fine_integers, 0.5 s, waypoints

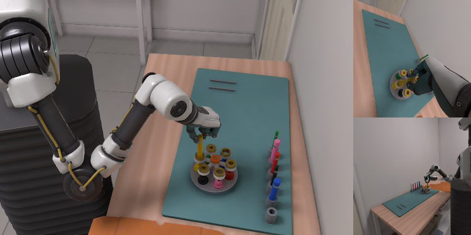R 429 -248 169, 1 -1 -100, 94 35 0, 2, tips 15 34 124, 16 58 125, 7 45 63, -11 42 56, -22 41 51. Base. Camera 191 -969 970, 16 70 -69, 97 -23 0
42881,-24755,16910,17872,25703,-80,246,1542,3403,12376,1581,5830,12497,667,4469,6306,-1053,4228,5610,-2190,4149,5113,0,0,0

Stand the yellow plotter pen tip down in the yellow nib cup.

42912,-24817,15628,17867,25697,-76,0,1689,4735,11906,1770,4594,12027,663,4472,6299,-1075,4253,5574,-2127,4084,5113,-1,3,0
